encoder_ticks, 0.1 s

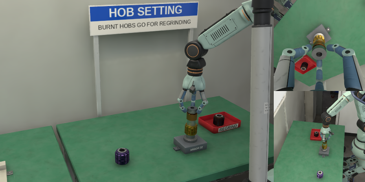R joints -35 5 116 -7 51 10, 312 223 181, 0 1 -100, 87 49 1, 48, tips 0 -32 147, 27 16 147, -28 16 146. Torso joints 222. Camera -756 784 701, 90 -27 -35, -29 -96 0
1646,2100,3372,1966,2626,2164,48,0,-32,147,27,16,147,-28,16,146,222

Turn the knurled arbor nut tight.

1645,2102,3370,1964,2630,1853,48,0,-31,147,27,16,146,-27,16,146,222
